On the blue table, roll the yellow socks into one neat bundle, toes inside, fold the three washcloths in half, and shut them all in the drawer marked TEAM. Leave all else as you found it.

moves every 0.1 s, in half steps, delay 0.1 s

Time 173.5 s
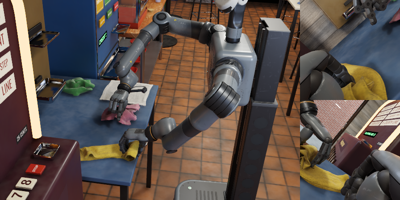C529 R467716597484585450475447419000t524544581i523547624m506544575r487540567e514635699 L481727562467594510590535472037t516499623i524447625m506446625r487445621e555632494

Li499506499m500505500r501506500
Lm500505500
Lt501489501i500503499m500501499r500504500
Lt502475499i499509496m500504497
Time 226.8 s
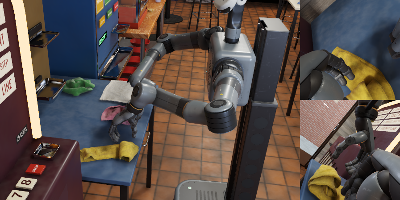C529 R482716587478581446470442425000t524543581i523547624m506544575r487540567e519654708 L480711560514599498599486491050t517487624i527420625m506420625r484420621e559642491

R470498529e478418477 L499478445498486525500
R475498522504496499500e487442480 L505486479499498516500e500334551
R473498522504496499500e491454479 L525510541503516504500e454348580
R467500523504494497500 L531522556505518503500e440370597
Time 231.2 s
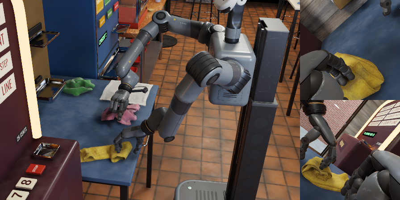C529 R468716598484585449474447419000t524543581i523547624m506544575r487540567e514633699 L480728559483598502598518487050t517487624i527420625m506420625r484420621e541614510

L488512502499500496500
L492510501
Lm500499500
Li500499500r500499500
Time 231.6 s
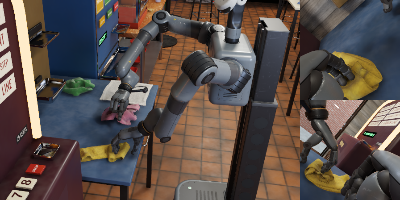C529 R468716598484585449474447419000t524543581i523547624m506544575r487540567e514633699 L478729560484599502598517487049t517487624i526421625m506421624r484420621e538614512

hold
hold
L498506500501500504500t500494500i499506500m500505501r501506500
L498508500502500510500t500489500i499511500m500511501r501512500
L498508498502500510500t500488500i499512500m500511501r501512500
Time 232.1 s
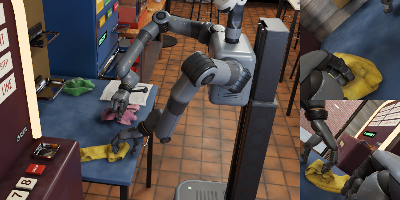C529 R468716598484585449474447419000t524543581i523547624m506544575r487540567e514633699 L477729560479598502597521487041t517482624i526425625m506425625r485425621e538616511

L498506500501502508500t500489500i499512500m500512500r501512500
L498506500501502506500t500492500i499506500m500506500r500506500e491504506
L498506500501500506500t500497500i499506500m500506500r500505500e484500515
L498508498501500508500t500497500e480498517
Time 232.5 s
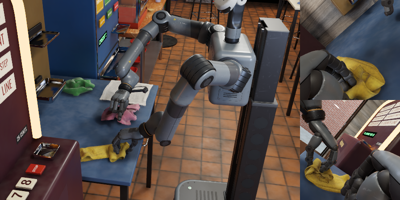C529 R468716598484585449474447419000t524543581i523547624m506544575r487540567e514633699 L476729560472596503595528487021t517472624i525434625m506434625r486435621e537617512

L498508498501500508500t500497499i500505499m500503499r501506500e477498522
L496506499502500510500t501492498i499507498m500504499r501506500e474496528
L496506499502500512500t501490497i499508498m500504499r501506500e472498531
L498504498501500508500
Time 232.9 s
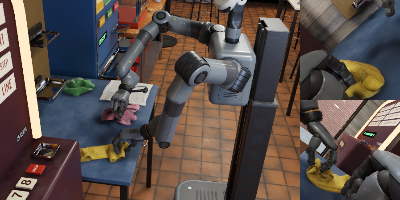C529 R468716598484585449474447419000t524543581i523547624m506544575r487540567e514633699 L475729560465594504593535487013t517468623i525439624m506437624r486441621e533616515

Lt500495499
L502504498500500500500t500498500i500503499
Lt500500501i500502499r500501499
Lt500501500i500502500r500502499
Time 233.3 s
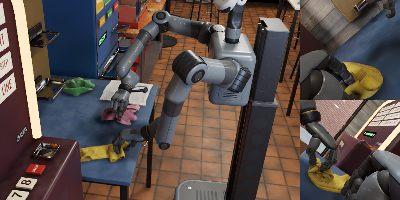C529 R468716598484585449474447419000t524543581i523547624m506544575r487540567e514633699 L474729560462593505592538488009t517465622i525440624m506439624r487443621e531616517

Lt500501500i500501500
L502504498t500501500r500502500
Lt500501501m500500501
Re499494494 Le504500501
R500498500e501494494 L502502498t500501500e512504496
Re504500499 Li500501500m500501500e519508491
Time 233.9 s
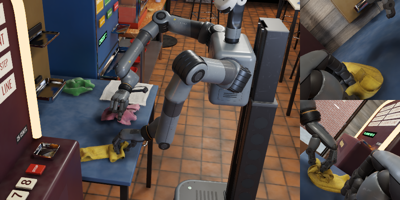C529 R468716598484585449474447419000t524543581i523547624m506544575r487540567e514632698 L474729560462593505592538487011t517468624i525440624m506439624r487444621e533616517

Re506504501 Lr500502500e524510488
Re506504499 Le530514485
Re508504501 L501502496e534516484
Re508506501 Le536518484
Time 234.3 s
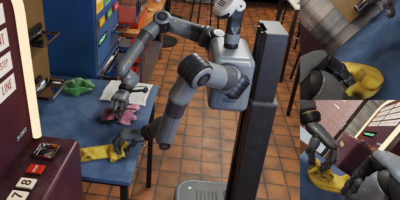C529 R468716598484584449474446419000t524543581i523547624m506544575r487540567e516633699 L475729560462593505592538487012t517468623i525440625m506440624r487445621e539619514

R500500498502498500500e510506498 Le536520484
Re510506498 L500502498500498498500e536520486
R500500500500500500500e512506498 Le535520490
R500500500e512506498 Le533518493
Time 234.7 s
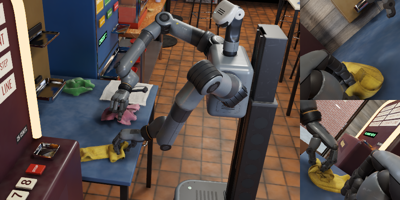C529 R468716598484585450475447419000t524543581i523547624m506544575r487540567e518635698 L474729560463593505592538487012t517468623i525440625m506440624r487445621e547623511

Re510504496 Le528516496
Re508504497 L502504498e522512499
R500502500e506504497 Le516508501
Re504504499 L502504498
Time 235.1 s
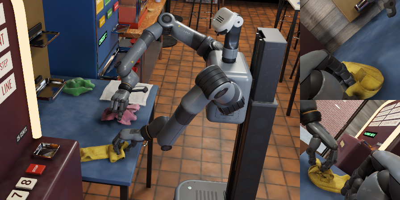C529 R468716598484585449475447419000t524543581i523547624m506544575r487540567e520636698 L474729560463593505592538487012t517468623i525440625m506440624r487446621e552626511

hold
hold
hold
R499502496 L501504496500498500500 B500500499
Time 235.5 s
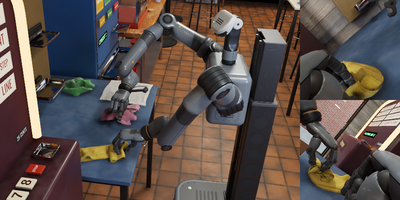C529 R468716598484585449475447419000t524543581i523547624m506544575r487540567e520636698 L475729560463593505592537487012t517468623i525440625m506440624r487446621e552626511

L501504494 B499500497
R497500494500498500500 L501504492 B499500494
R497500492 L501504492 B498500490
R496500490500498500500 L500504490500498498500 B498500487
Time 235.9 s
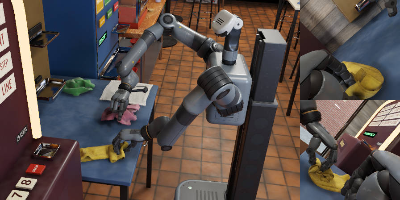C529 R468716598484585450475447419000t524543581i523547624m506544575r487540567e521636698 L474729560463593505592538487012t517468623i525441625m506440624r487446621e552626511

R496502486500496500500 L500504488500496498500 B497500484
R495500483500496500500 L503502483500494500500e507496503 B497500483
R494500477500496500500 L504502477500494500500e509494503 B496500481
R496500472500494500500 L506502473500494500500e510494500 B496500480
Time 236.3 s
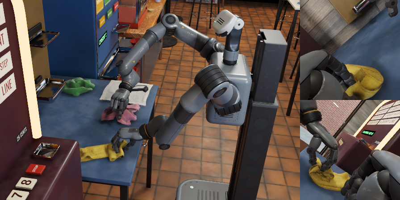C529 R467716601483585450473447420000t524543581i523547624m506544575r487540567e524636698 L473729563463593505592538486011t517468623i525441625m506440624r487446621e550626513

R495500468500492500500 L507502468500494500500e512494500 B496500478
R495502466500492500500 L507502467500492498500e514492502 B496500478
R496502464500492500500 L507502467500490498500e512490502 B496500477
R496500462500492500500 L508502464500490500500e512490502 B495500477
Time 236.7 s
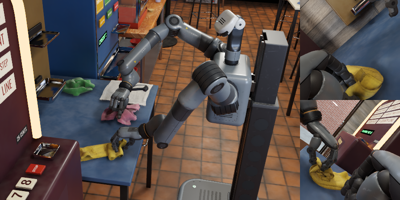C529 R467716602482585450472447420000t524543581i523547624m506544575r487540567e528637696 L473729564463593506591537484011t517468623i525441624m506440624r487446621e548624516

R496498462500492500500 L510502462500492500500e514490502 B495500477
R496500460500492500500 L510502462500492500500e515490504 B496500478
R496500460498492500500 L510502462500492498500e515490504 B496500479
R496502462498492500500 L510502462500490498500e515490504 B496500480
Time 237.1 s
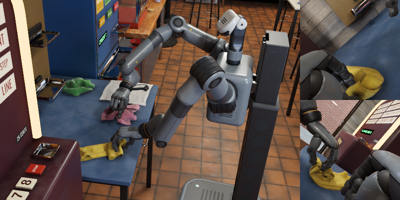C529 R467716603482585450472447420000t524543581i523547624m506544575r487540567e534638692 L473729565463593506591537484011t517468623i525441625m506440624r487446621e546621521

R496500464500492500500 L510502464500490500500e512490502 B496500482
R499498466500492500500 L511502466500492500500e511492502 B497500484
R499500468500494500500 L509502468500494500500e511492502 B497500486
R497502470500494500500 L507502470500494498500 B498500489
